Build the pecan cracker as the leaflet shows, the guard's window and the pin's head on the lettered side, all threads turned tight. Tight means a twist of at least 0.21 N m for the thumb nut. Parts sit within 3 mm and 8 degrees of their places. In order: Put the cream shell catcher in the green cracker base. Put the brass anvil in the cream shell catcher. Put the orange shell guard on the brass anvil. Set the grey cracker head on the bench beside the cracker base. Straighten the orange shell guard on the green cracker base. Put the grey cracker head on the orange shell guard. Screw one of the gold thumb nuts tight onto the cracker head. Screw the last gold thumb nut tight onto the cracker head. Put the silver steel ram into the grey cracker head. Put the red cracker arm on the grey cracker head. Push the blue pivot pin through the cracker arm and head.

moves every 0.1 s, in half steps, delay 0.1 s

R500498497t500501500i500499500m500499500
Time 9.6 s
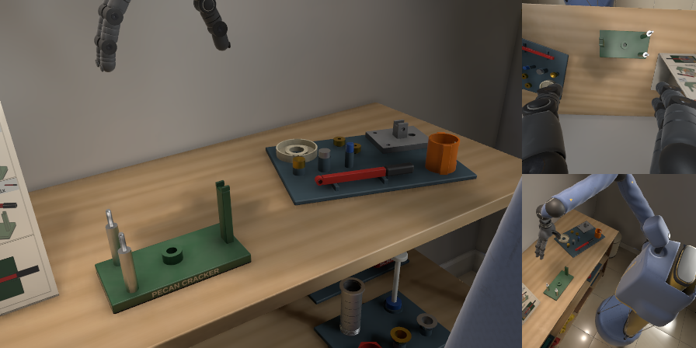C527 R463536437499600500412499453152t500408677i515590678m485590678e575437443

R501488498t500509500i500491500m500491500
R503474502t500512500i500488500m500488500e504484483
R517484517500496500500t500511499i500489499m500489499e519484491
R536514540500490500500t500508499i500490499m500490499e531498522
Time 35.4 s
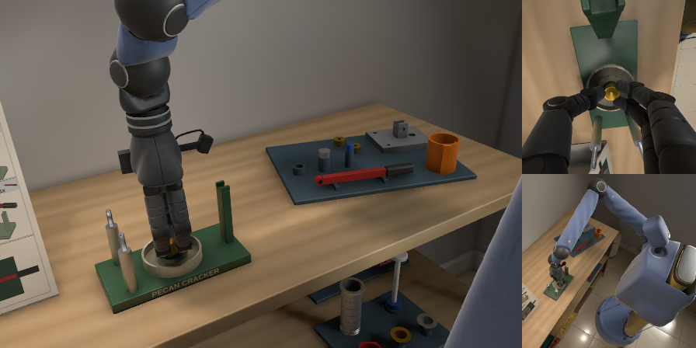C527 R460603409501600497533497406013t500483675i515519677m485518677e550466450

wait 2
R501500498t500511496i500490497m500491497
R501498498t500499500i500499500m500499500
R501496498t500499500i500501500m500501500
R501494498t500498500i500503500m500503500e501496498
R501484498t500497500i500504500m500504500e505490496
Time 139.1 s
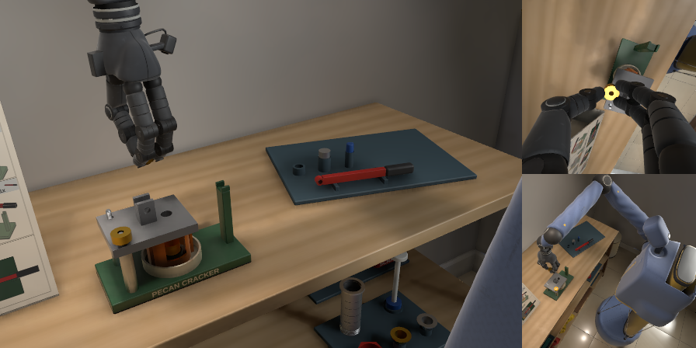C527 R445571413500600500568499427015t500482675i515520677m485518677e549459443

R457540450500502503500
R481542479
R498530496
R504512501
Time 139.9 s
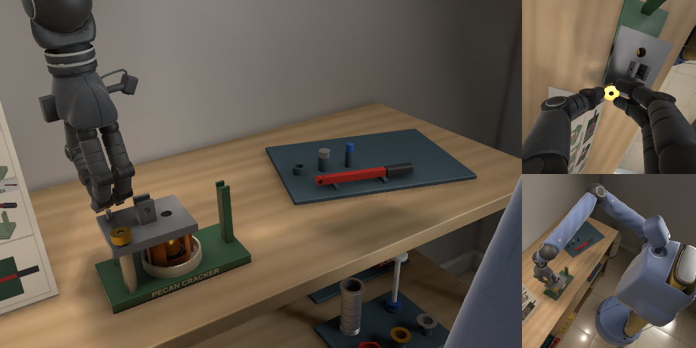C527 R439580406499600500567500426015t500482675i515520677m485518677e542466440

hold
R504498501
hold
hold
Rt500521491i500480492m500484494
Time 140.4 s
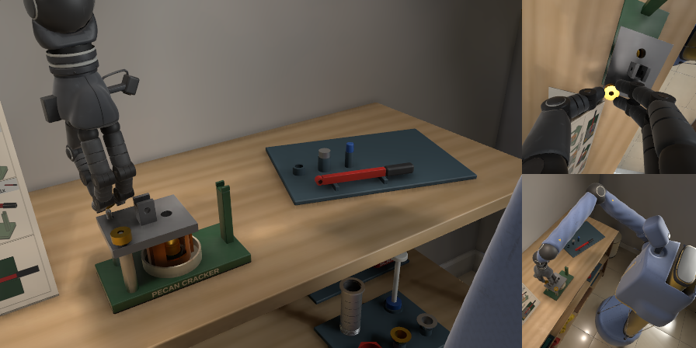C527 R439580407499600500567500426015t500482675i515520677m485518677e542466440

hold
hold
hold
hold
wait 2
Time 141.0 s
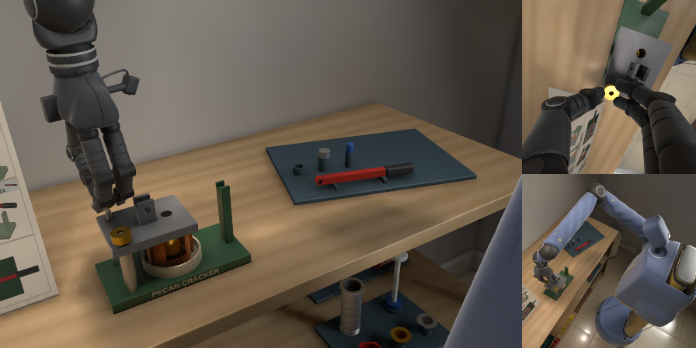C527 R439580407499600500567500426015t500482675i515519677m485518677e542466440

R501500498501500496500
R501502498501500491500e478518487
R500504497
R500504497
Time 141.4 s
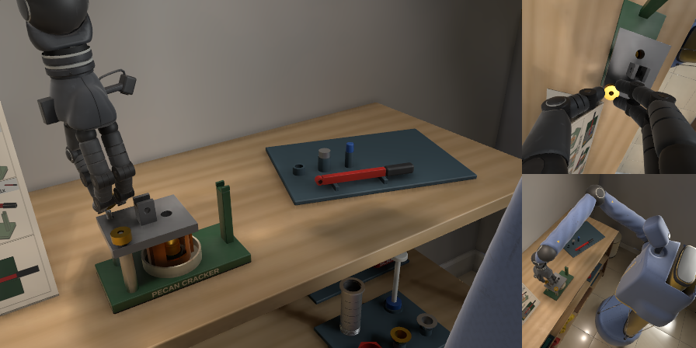C527 R439581407503600500567498426015t500482675i515519677m485518677e539468439

R501504498
R503506500
R503510500
R503512500500504500500
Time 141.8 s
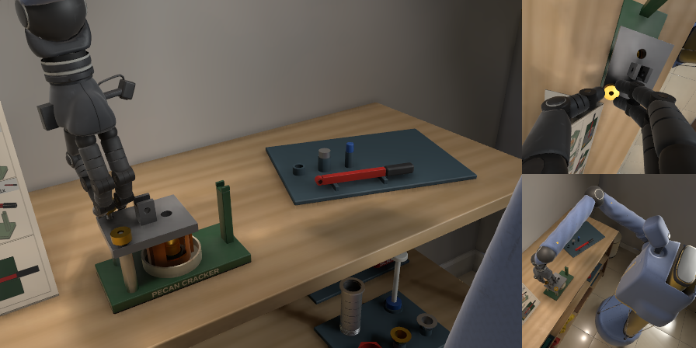C527 R439583407503600500567498426015t500482675i515519677m485518677e539469439

R503506500500526503500
R506500499501554508500
R506498499503576507500
R504498498500590503500
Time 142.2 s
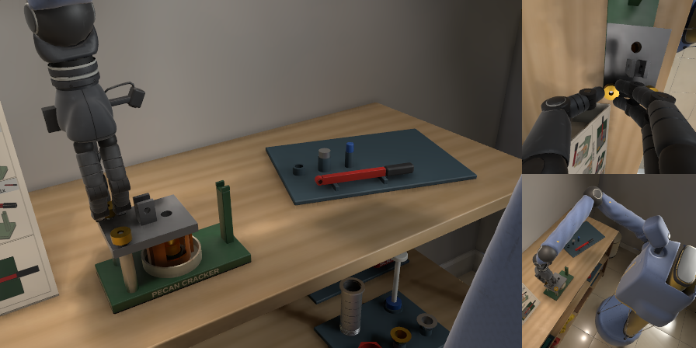C527 R439584407500600500536500407015t500481675i515519677m485518677e540474445

R504498498500598500500e496538524
R504498498500600500500
R503498495500598500500
R503498495500598500500e494534515
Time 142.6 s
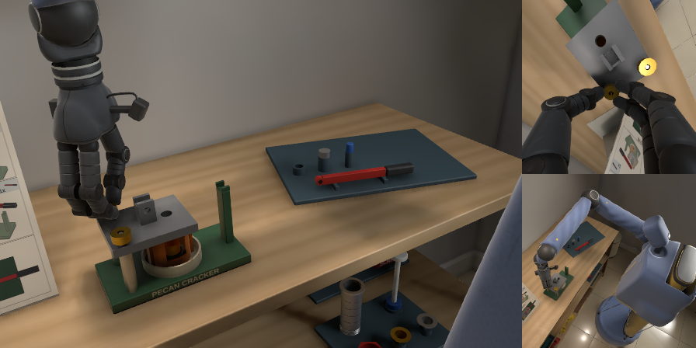C527 R440584407500600500463500407015t500481675i515519677m485518677e539482450

R503498495500596500500
R502498494500590500500e495520507
R502498494500582500500e496510502
R501498496500554500500
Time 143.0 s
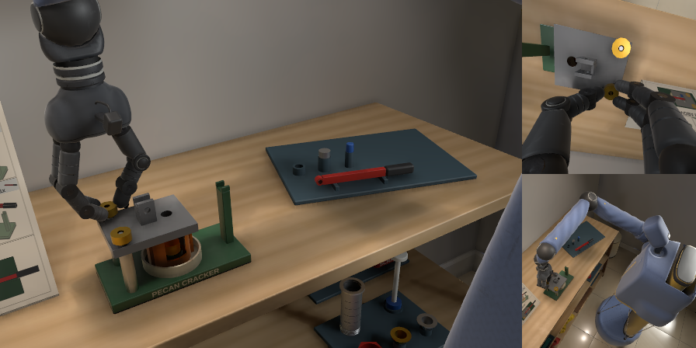C527 R440584407500600500412500452015t500481675i515519677m485518677e539486452

R501498496500522500500
hold
R500498497
Rt500519492i500484494m500488496
R500498497500496500500t500508497i500493498m500495499e499492494
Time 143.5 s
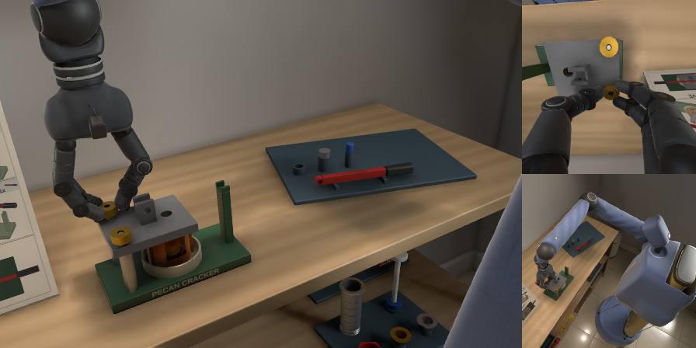C527 R440584407500600500408500461015t500481675i515519677m485518677e538487452

R498498496500494500500t500499500i500501500m500501500e500484490
R498498496500494500500t500498500i500502500m500502500e501480488
R498500496500492500500t500498500i500503500m500503500e502478487
R500500497500470500500e508452474
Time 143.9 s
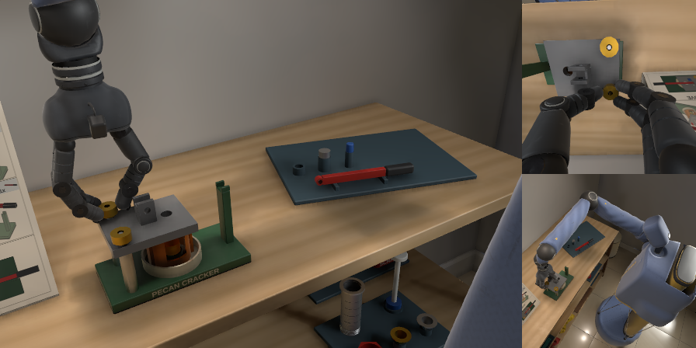C527 R440584406500600500409500458020t500477676i515520677m485519677e539482450

R500498497500442500500m500502500e509444470
R492494501500428500500t500501499
R477496506499426502500
R474498499499444502500
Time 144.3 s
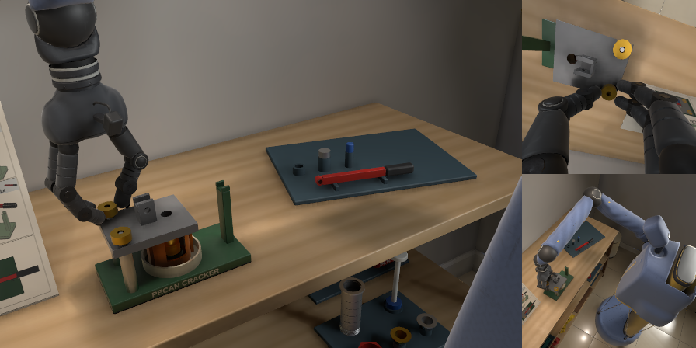C527 R439584407500600500436500423024t500475676i515522678m485521677e539473443

R482500485500468500500t500503499e488492475
R498500482500486500500t500503499
R515496489t500505499
R526498491t500508498
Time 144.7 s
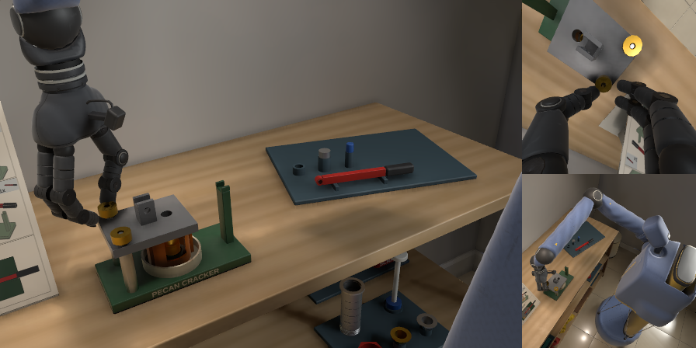C527 R436584406500600500454500411027t500472677i515522678m485521677e538471440

R528498485
R522498479t500510497
R517498475t500512497
R522498489t500513496
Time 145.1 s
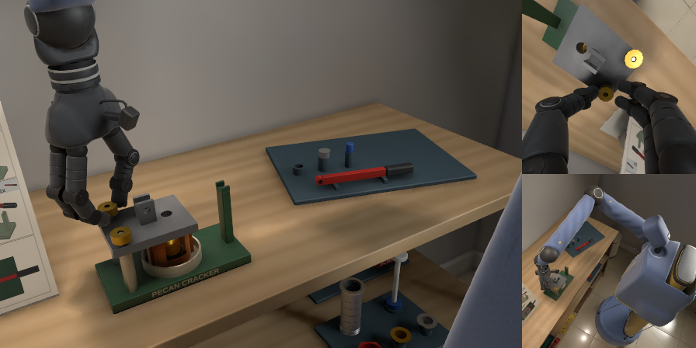C527 R441584404500600500454500411028t500471677i515522678m485521677e540470442

R532500510t500514496
R521498519t500510496
R497498515t500500499
R483498517t500494502m500496499
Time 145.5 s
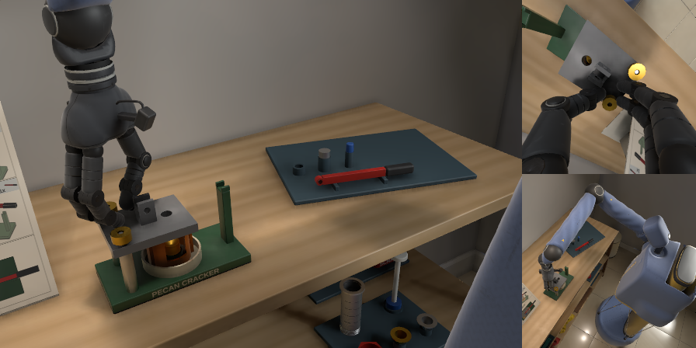C527 R445584405500600500454500411017t500485673i515522678m485526678e543470446

R479498522t500493503m500494499
R475498522t500495502m500492498e489502488
R470498511m500491497
R469498513502502501500m500493497
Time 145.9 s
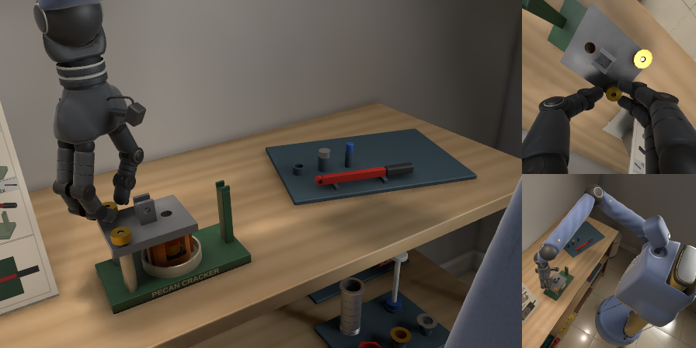C527 R439584408500600499454500411023t500478675i515527678m485521677e540471443

R475498519i500494498m500499500
R487498498i500493498m500502501
R498498464i500492497
R512498459i500493498
